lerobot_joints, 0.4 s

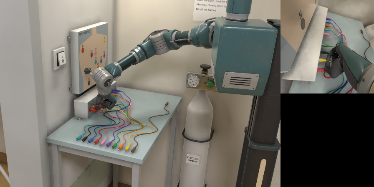R joints 71 42 -99 82 -126 88 -6, 573 -288 30, 38 1 -93, -44 -88 -19, 0, tips 16 38 106, 19 52 107, 7 45 63, -10 43 56, -22 42 51. Torso joints 751. Base. Camera 222 1074 656, 11 -93 -36, -99 -13 4
{"j1.pos": 70.5, "j2.pos": 41.6, "j3.pos": -99.4, "j4.pos": 81.6, "j5.pos": -125.7, "j6.pos": 87.9, "j7.pos": -6.0, "grip.pos": 0, "thumb_x.pos": 15.5, "thumb_y.pos": 38.0, "thumb_z.pos": 106.2, "index_x.pos": 19.1, "index_y.pos": 52.4, "index_z.pos": 106.8, "middle_x.pos": 6.7, "middle_y.pos": 44.6, "middle_z.pos": 63.1, "ring_x.pos": -10.0, "ring_y.pos": 43.2, "ring_z.pos": 55.9, "little_x.pos": -22.0, "little_y.pos": 41.6, "little_z.pos": 51.1, "t1.pos": 750.6, "forward.pos": 0.0, "left.pos": 0.0, "turn_left.pos": 0.0}

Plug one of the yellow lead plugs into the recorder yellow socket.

{"j1.pos": 70.9, "j2.pos": 40.1, "j3.pos": -98.9, "j4.pos": 77.9, "j5.pos": -125.6, "j6.pos": 86.8, "j7.pos": -8.1, "grip.pos": 0, "thumb_x.pos": 19.8, "thumb_y.pos": 52.0, "thumb_z.pos": 96.9, "index_x.pos": 22.4, "index_y.pos": 38.9, "index_z.pos": 98.6, "middle_x.pos": 6.7, "middle_y.pos": 44.7, "middle_z.pos": 63.1, "ring_x.pos": -10.1, "ring_y.pos": 43.4, "ring_z.pos": 55.7, "little_x.pos": -21.4, "little_y.pos": 41.2, "little_z.pos": 51.1, "t1.pos": 750.8, "forward.pos": -0.1, "left.pos": 0.0, "turn_left.pos": 0.0}
